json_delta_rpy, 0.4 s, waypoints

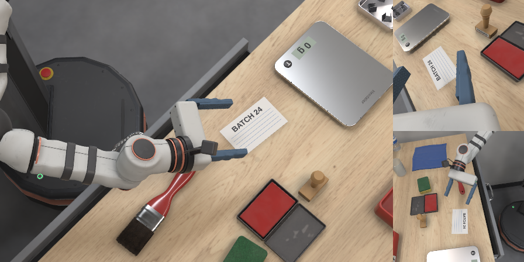R 498 -406 1005, 89 19 -42, 21 -98 0, 96. Camera 416 -849 2182, 0 38 -92, 100 -3 -1

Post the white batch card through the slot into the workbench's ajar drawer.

{"arm": {"position": {"x": 17.6, "y": -6.2, "z": -9.0}, "rotation": {"roll": -7.3, "pitch": 2.9, "yaw": 13.9}}}
